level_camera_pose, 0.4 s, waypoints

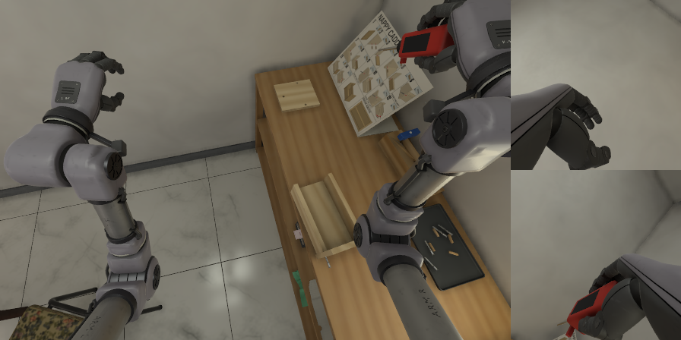R 294 258 361, 4 68 74, -9 -73 68, 35, tips 17 18 125, 22 68 125, 5 68 125, -13 67 122, -31 62 109. L -294 357 362, -4 67 74, -9 73 -67, 36, tips 15 -22 124, 23 -72 125, 5 -72 126, -13 -72 122, -33 -73 110. Base. Head 0 66. Camera 1608, 0 91 41, 100 0 0
R573565340504568574491427568035t500500500i500500500m500500500r500500500l500500500 L426589341496567574491573433036t500500500i500500500m500500500r500500500l500500500 B500500500 E500500

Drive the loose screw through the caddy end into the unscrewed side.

R574564340504568574491427568021t505550478i498473489m500484494r500493498l500501500 L426589341496567574491574433036t500501500m500500499 B488517378
